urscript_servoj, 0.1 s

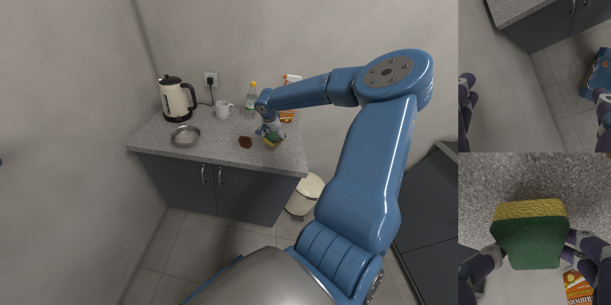R joints 156 46 98 -79 -66 20, 499 -555 62, 1 -46 -89, 100 1 0, 53, tips 0 -36 146, 12 34 146, -12 34 147. L joints 171 7 79 10 -73 15, 567 211 358, 32 -27 -91, -91 -34 -22, 126, tips 0 75 145, 12 -74 147, -12 -74 147. Torso joints 614. Camera 144 -46 529, 58 -40 -71, -56 -83 1
servoj([2.7202, 0.8038, 1.7077, -1.3835, -1.1464, 0.3497]) # right
rq_move(149) # right
set_thumb([0.000, -0.036, 0.146]) # right
set_index([0.012, 0.034, 0.146]) # right
set_middle([-0.012, 0.034, 0.147]) # right
servoj([2.9904, 0.1167, 1.3810, 0.1746, -1.2657, 0.2540]) # left
rq_move(0) # left
set_thumb([0.000, 0.075, 0.145]) # left
set_index([0.012, -0.074, 0.147]) # left
set_middle([-0.012, -0.074, 0.147]) # left
set_torso([0.614])

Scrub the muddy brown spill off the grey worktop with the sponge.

servoj([2.7830, 0.8706, 1.7709, -1.4900, -1.0892, 0.1776]) # right
rq_move(181) # right
set_thumb([0.000, -0.032, 0.145]) # right
set_index([0.012, 0.031, 0.146]) # right
set_middle([-0.012, 0.031, 0.147]) # right
